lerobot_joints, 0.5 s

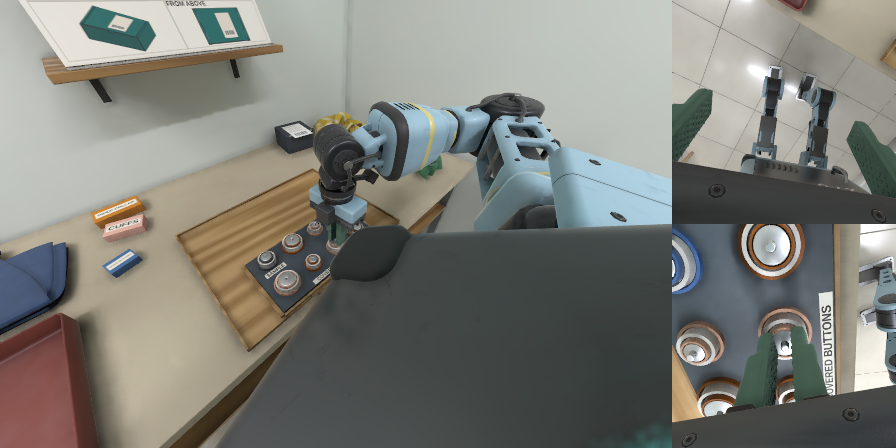R joints 129 86 -99 136 -91 88 -30, 349 -364 55, 1 1 -100, -98 17 -1, 13. L joints 156 34 -78 115 129 -104 89, 344 122 320, 0 0 -100, 0 -100 0, 110. Torso joints 338. Base. Head -60 45. Camera 178 -70 440, 36 -61 -71, -86 -51 0
{"right_j1.pos": 128.9, "right_j2.pos": 86.1, "right_j3.pos": -98.9, "right_j4.pos": 136.2, "right_j5.pos": -90.9, "right_j6.pos": 87.8, "right_j7.pos": -29.9, "right_grip.pos": 12, "left_j1.pos": 155.6, "left_j2.pos": 34.4, "left_j3.pos": -78.2, "left_j4.pos": 115.1, "left_j5.pos": 129.5, "left_j6.pos": -103.8, "left_j7.pos": 88.7, "left_grip.pos": 100, "t1.pos": 337.7, "forward.pos": 0.0, "left.pos": 0.0, "turn_left.pos": 0.0, "pan.pos": -59.5, "tilt.pos": 45.3}

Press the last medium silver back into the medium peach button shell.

{"right_j1.pos": 131.1, "right_j2.pos": 85.8, "right_j3.pos": -95.7, "right_j4.pos": 136.2, "right_j5.pos": -87.0, "right_j6.pos": 91.3, "right_j7.pos": -29.5, "right_grip.pos": 13, "left_j1.pos": 155.6, "left_j2.pos": 34.4, "left_j3.pos": -78.2, "left_j4.pos": 115.1, "left_j5.pos": 129.5, "left_j6.pos": -103.8, "left_j7.pos": 88.7, "left_grip.pos": 100, "t1.pos": 337.7, "forward.pos": 0.0, "left.pos": 0.0, "turn_left.pos": 0.0, "pan.pos": -59.5, "tilt.pos": 45.2}
